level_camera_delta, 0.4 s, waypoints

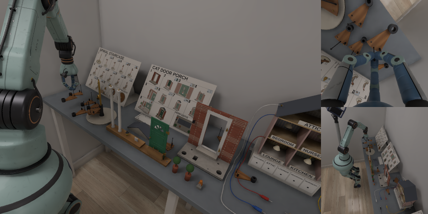R -466 494 935, 0 100 1, -94 0 35, 0, tips 0 -8 146, 6 3 146, -8 5 146. Base. Camera 1418, 5 52 85, 100 -10 0

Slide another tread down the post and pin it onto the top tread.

R525457478500542500500t500507496i491494494m511494494 B500500500
